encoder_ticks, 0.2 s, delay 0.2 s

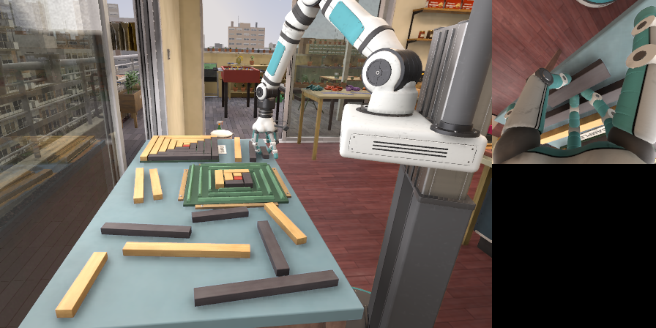R joints 36 44 107 0 29 -58, 469 -297 18, 0 0 -100, 93 37 0, 25, tips 0 -21 146, 108 -35 133, 11 17 146, -11 17 146, -108 -35 133. Torso joints 733. Base. Camera 180 906 424, 27 -89 -36, -95 -30 3
2458,2552,3264,2048,2374,1388,25,0,-21,146,108,-35,133,11,17,146,-11,17,146,-108,-35,133,733,0,0,2048

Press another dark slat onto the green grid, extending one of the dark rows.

2457,2523,3274,2048,2394,1394,9,0,-5,138,99,-32,139,6,5,140,-6,5,140,-99,-32,140,733,0,0,2048
